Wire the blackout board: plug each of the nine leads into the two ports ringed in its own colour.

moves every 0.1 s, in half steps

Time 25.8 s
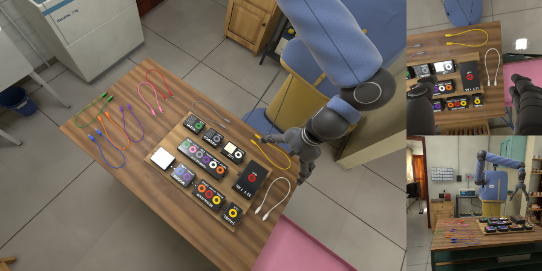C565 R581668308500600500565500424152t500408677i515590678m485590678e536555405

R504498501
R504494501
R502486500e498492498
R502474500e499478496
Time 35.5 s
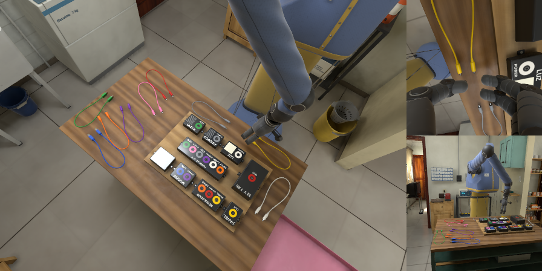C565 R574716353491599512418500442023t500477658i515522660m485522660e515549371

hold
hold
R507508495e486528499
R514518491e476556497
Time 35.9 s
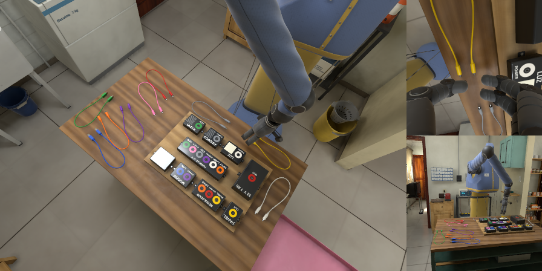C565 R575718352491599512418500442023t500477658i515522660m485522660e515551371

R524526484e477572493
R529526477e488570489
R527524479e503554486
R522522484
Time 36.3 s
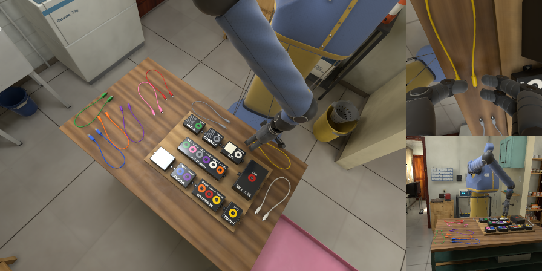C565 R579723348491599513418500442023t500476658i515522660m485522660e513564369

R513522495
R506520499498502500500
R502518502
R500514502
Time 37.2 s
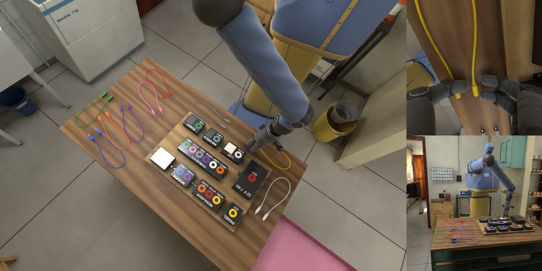C565 R580729348492599512418500443023t500476658i515522660m485522660e514570367

R502500500
hold
R504502501
R504502501
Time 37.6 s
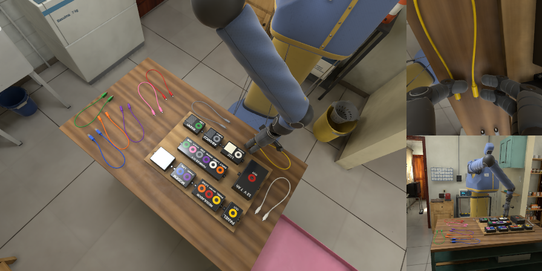C565 R580730348492599512418500443023t500477658i515522660m485522660e514571367

R502504500
R502498500
Rt500499500
hold
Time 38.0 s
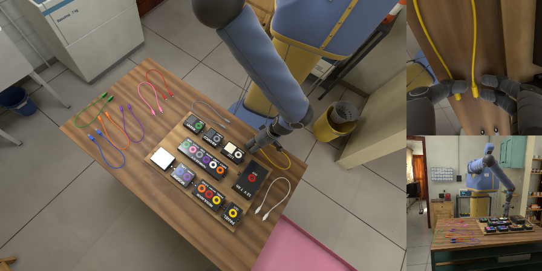C565 R580730347492599512418500443023t500476658i515522660m485522660e514571367

hold
hold
hold
Rt500501501i500499500m500499500
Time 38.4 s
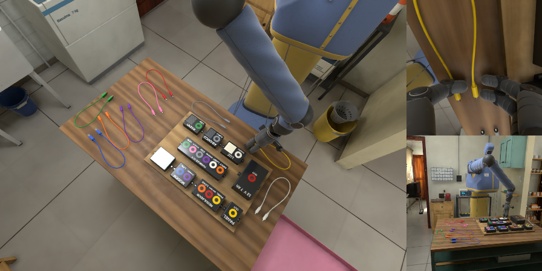C565 R580730347492599512418500443024t500476658i515522660m485522660e514571367

R502498502t500505500i500495500m500495500
R501498504t500505500
Rt500505500i500495500m500495500
Rt500503500i500495500m500495500
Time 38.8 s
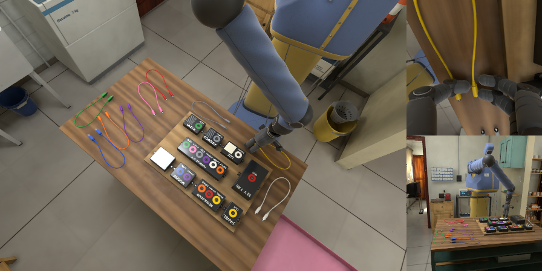C565 R580730348492599512418500443013t500481658i515517660m485517660e514571367

Rt500503500i500495500m500495500
Rt500503500i500495500m500495500
Rt500504500i500495500m500495500
Rt500504500i500495500m500495500
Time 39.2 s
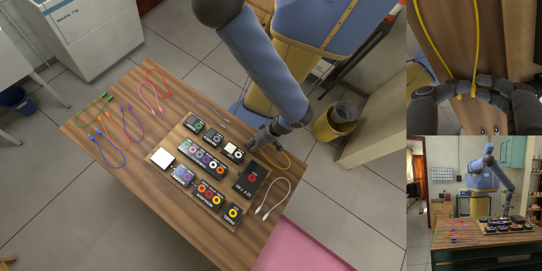C565 R580730348492599512418500443005t500485659i515511660m485512660e514571367

Rt500499500i500495500m500498500
R502502500t500503498i500497499m500496498
Rt500511493i500492495m500490494
Rt500509495i500495496m500492496
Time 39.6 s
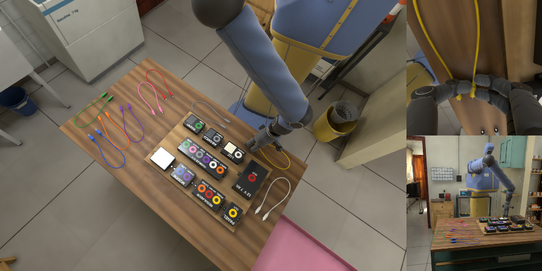C565 R580730348492599512418500443002t500485658i515508659m485511660e514571367

Rt500509495i500495497
Rt500510495i500495497m500491496
hold
Rt500511494i500494496m500490495
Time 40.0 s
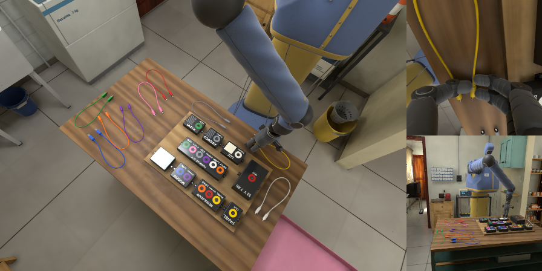C565 R580730348492599512418500443002t500485658i515508659m485512661e514571367

hold
R502498500
R502482502t500512493i500493496m500488494
R504458503
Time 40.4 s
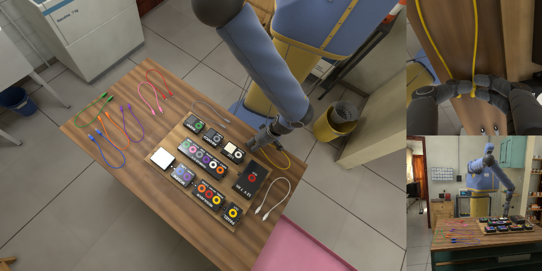C565 R580728348492599512418500443002t500486659i515507659m485512661e513570367

R507418506495500497500t500513492i500492495m500487493
R511382508492504490500
R513358515489528483500e423414578
R518348522490554478500t500515491i500491495m500486492e400426602
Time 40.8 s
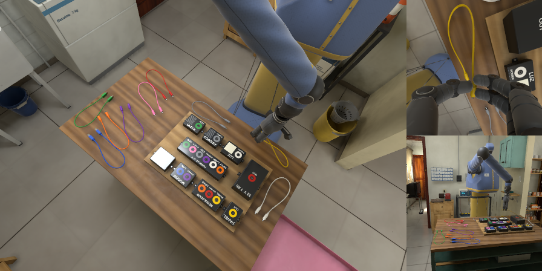C565 R582707349499600506413502450001t500486659i515507659m485512661e504555378

R521354527496572471500e386454618
R523364525501582465500e385474625
R524368523506586462500t500516490i500490494m500484491e392488629
R527366520513588458500e392502637
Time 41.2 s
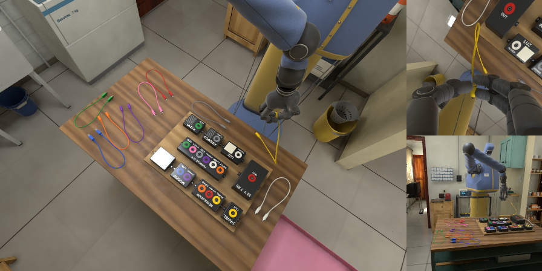C565 R587674355526596497404526512001t500486659i515506659m485512661e482546403

R525364517517588455500t500517489i500489493m500483491e400514641
R522362511525588450500e408528640
R518362504532588445500t500518488i500488493m500482490e416540640
R513380498540582443500e432550623
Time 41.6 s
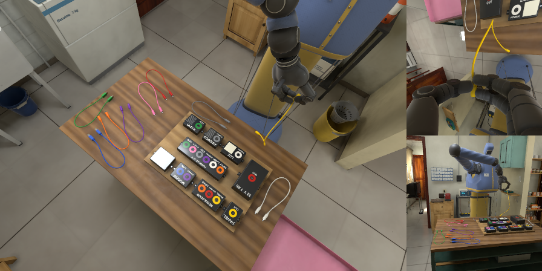C565 R591645356554583488445546570000t500486659i515506659m485512662e464549431

R510402492546578444500
R507422487552574445500t500519487i500487492m500480489
R505436485558572445500
R504442478562566445500e469564563
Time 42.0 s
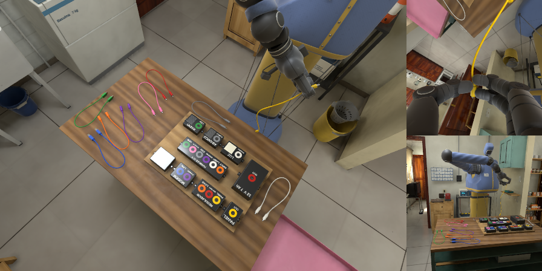C565 R593629354574564481507521598000t500486660i515505659m485512662e454561448

R506442473564560448500t500520486m500480488
R509446467565552450500
R512450462572548449500
R513464456578542449500e495560495
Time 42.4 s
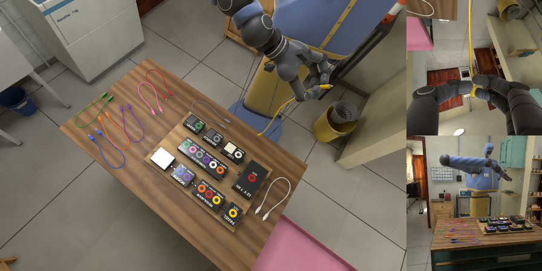C565 R595617346586546478540464584000t500486660i515505659m485512662e451571453

R514484454584536448500e497562485
R515496456588532451500e502566478
R515502456591526453500e502574472
R517518458583520462500
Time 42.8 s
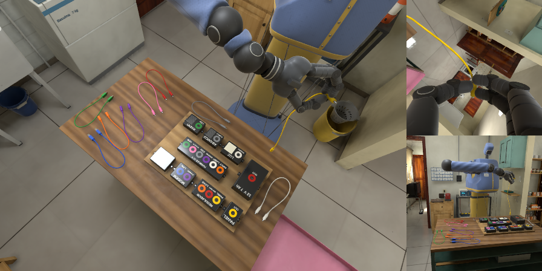C565 R597616336595527483532411533000t500486660i515505659m485512662e452583446

R519540459573516470500
R519570459557512481500e515562458
R518596461541508490500e517550455
R506614462534508495500
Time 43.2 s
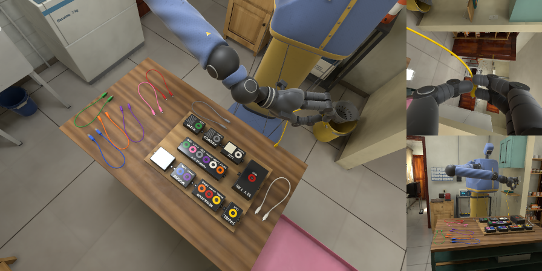C565 R600630329596522485522402497000t500486660i515505659m485512662e455596436

R488624459536512495500
R459628449549522492500e512570492
R431632437564532487500e509574508
R407632424571540482500e509582516
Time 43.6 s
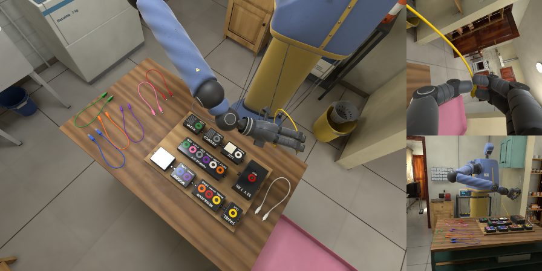C565 R589661315595521477508412453000t500486660i515505659m485512662e458610434

R390636410576544479500e513590515
R384614407573544474500e516584513
R384592409567544471500e518580512
R386568409562544466500e520576512
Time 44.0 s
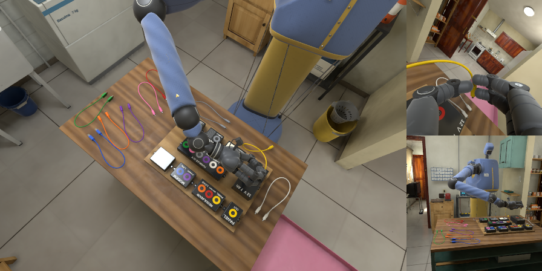C565 R564685295590519460474449418000t500486660i515505659m485512662e461628436

R389552414559542463500e521568506
R398554418552540464500
R412562421543534468500
R441564431531528476500
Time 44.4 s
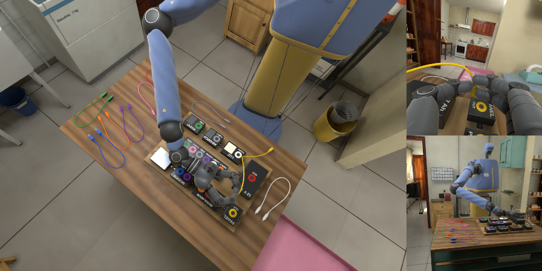C565 R543698278582514444445491417000t500486660i515505659m485512662e467642435

R472552439517520487500
R502536451507512495500
R523516466
R527500479
